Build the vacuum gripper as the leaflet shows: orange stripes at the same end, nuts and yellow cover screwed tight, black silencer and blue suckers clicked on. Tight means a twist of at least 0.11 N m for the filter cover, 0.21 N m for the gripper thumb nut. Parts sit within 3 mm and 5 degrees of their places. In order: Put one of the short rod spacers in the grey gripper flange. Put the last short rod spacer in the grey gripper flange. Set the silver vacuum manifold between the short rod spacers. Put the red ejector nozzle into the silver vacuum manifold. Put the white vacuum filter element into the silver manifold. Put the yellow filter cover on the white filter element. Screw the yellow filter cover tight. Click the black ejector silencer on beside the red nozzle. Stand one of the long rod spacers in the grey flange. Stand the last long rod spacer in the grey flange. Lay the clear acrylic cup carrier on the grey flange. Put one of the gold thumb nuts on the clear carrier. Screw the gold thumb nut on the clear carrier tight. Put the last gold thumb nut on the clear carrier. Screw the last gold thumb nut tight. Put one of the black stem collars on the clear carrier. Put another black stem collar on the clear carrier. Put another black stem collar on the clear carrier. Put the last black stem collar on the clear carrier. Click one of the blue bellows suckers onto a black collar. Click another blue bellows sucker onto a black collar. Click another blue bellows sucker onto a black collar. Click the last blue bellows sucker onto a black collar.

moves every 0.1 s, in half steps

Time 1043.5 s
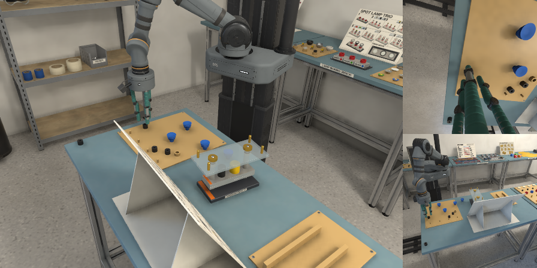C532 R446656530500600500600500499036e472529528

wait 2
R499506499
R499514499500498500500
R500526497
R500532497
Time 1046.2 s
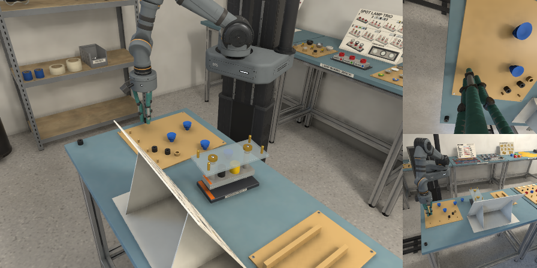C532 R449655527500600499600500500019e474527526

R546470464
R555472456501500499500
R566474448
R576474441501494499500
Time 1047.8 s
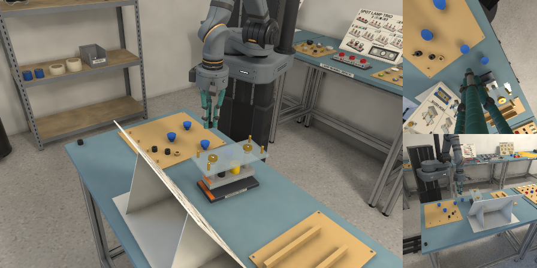C532 R511630476499600500572500569019e532507502

R578474439499462499500
R578474439499464499500
R579472438499474499500
R579474438499486499500
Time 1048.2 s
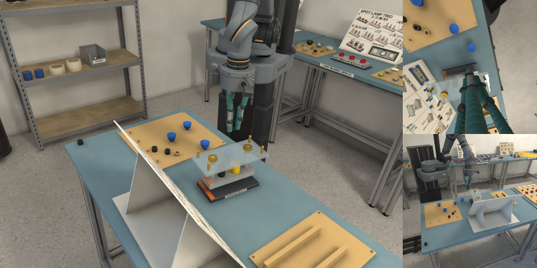C532 R528624463499600501552500585019e544507499

R576476438
R572478442499498499500
R560486453e534514484
R547498463e529516484
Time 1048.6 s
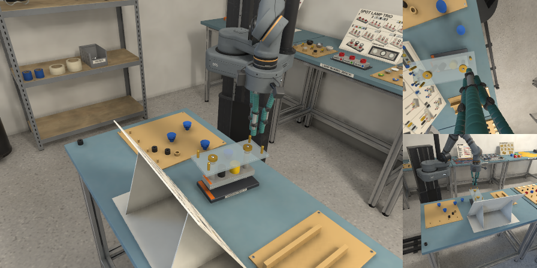C532 R544620450500600501550500587019e553509495

R535512472
R523522481
R509524489
R503522497
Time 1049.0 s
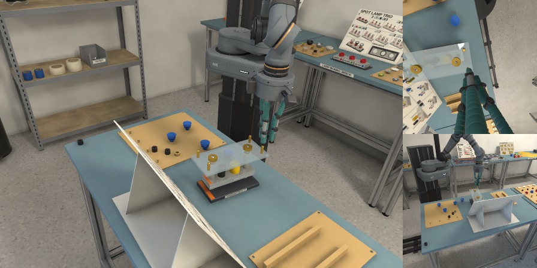C532 R549623446500600500550500587019e556512491

R501514501
hold
hold
hold
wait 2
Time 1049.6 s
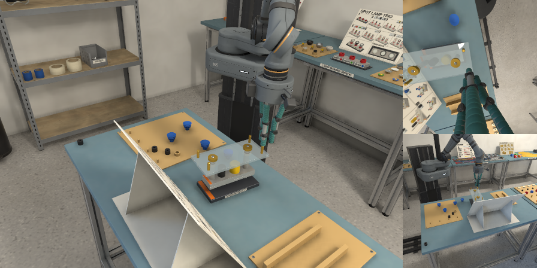C532 R549625446500600500550500587019e556513490

hold
R496506498
R492512497
R492516497
R496518498
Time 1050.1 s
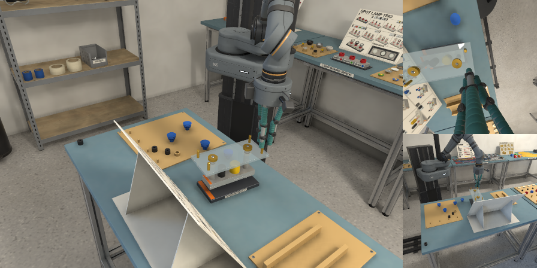C532 R548628446500600500550500587019e555514489

R499522501
R500526500
R500528500
R500524500
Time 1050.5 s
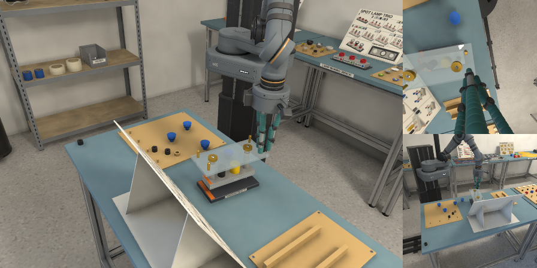C532 R548633446500600500550500586019e554517486

R500514500
hold
hold
R500500500500500500512
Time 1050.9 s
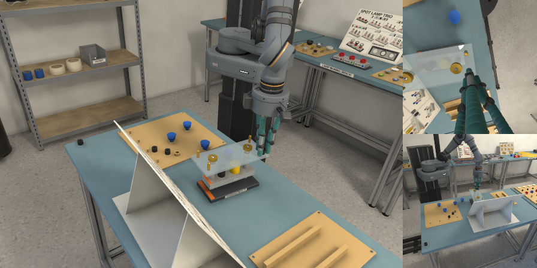C532 R548635446500600500550500587019e554517485

hold
hold
hold
R500498500
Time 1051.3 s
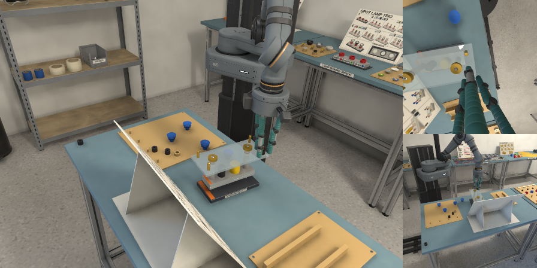C532 R548635446500600500550500587031e554517485

R500490500
R500478500
R500462500
R497450500500500500504
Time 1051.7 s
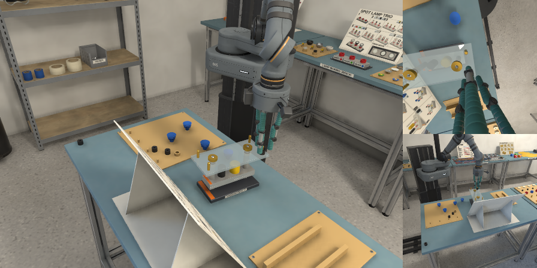C532 R548631446500600500550500587031e555515488

R487454504
R473466509
R456484515
R443500519
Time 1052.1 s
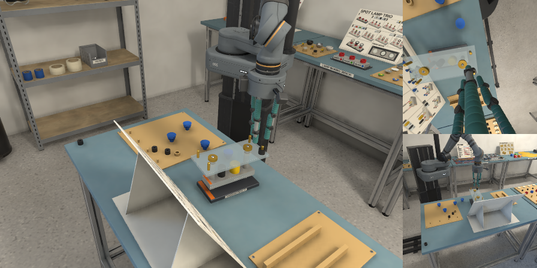C532 R544622447500600499550501587035e552511493

R423512524
R406516529
R399516533
R399516533
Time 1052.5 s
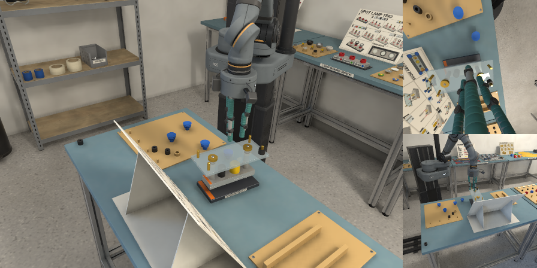C532 R526625453500600500550500587035e540510493

R399518533
R399518533
R398518532
R396518533
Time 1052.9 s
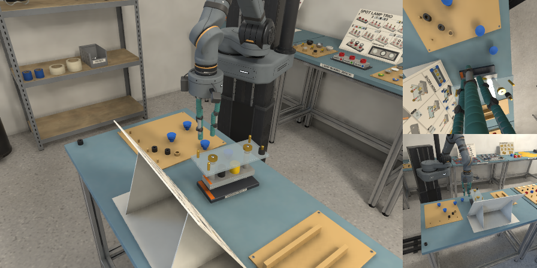C532 R504629461501600500550500587035e525511493

R397516535
R399516533
R399518533
R398518532
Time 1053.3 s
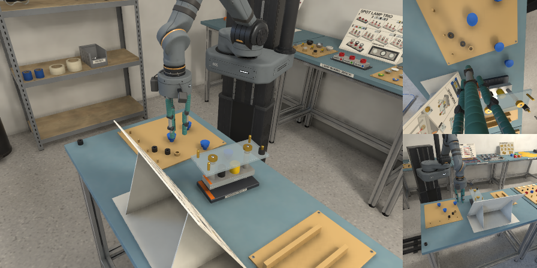C532 R479633469501600500550500587035e508515495

R399516533e432526513
R399516533
R400516535
R399518533
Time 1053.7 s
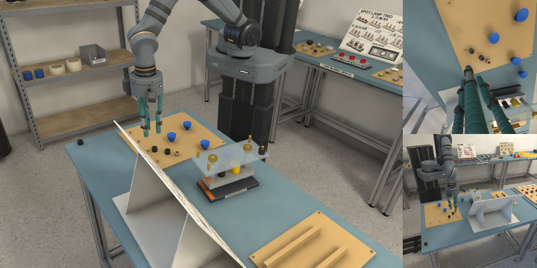C532 R457637477501600500550500587035e492520498

R396518533
R398518532
R399518533
R399518533
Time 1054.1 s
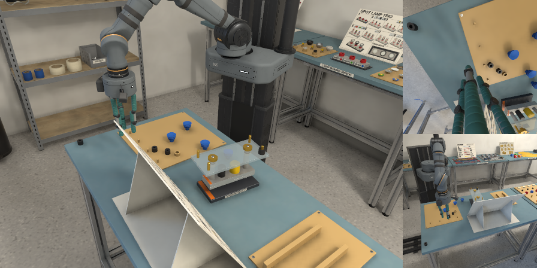C532 R437640483501600500550499587035e474528502

R399516533
R399516533
R399518533
R399518533
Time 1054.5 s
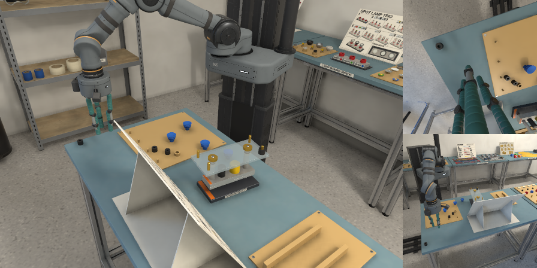C532 R413645492501600500550499587035e458538508

R402516531
R406516529
R423518524
R442522520
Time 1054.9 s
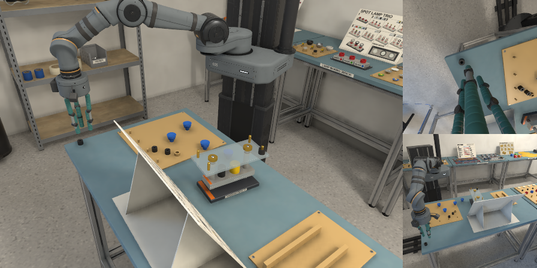C532 R393648499501600500550499587035e444550514

R460530511
R474536505
R487534501
R494526500
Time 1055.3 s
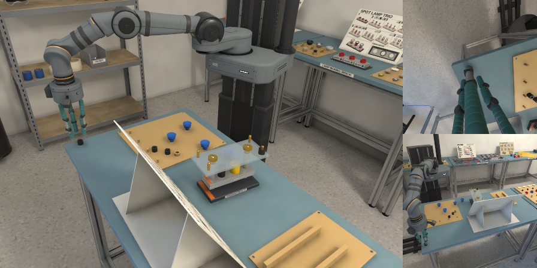C532 R387655501501600500550499587035e439560517

R499514499
hold
hold
hold
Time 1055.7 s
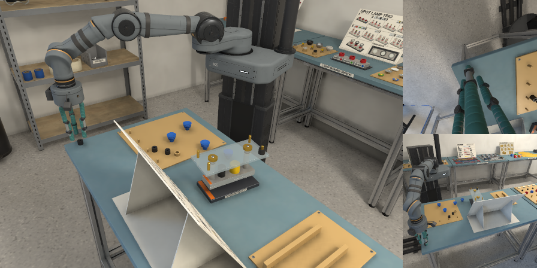C532 R387657500500600500550500587035e439561517

hold
R501506501
R503516503
R504528502
R503534500
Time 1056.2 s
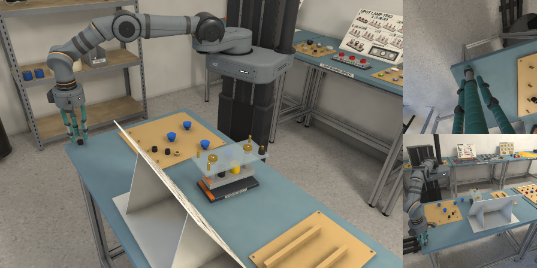C532 R387661501500600500550500587035e439563517

R501530501
R500520500
R500510500
hold
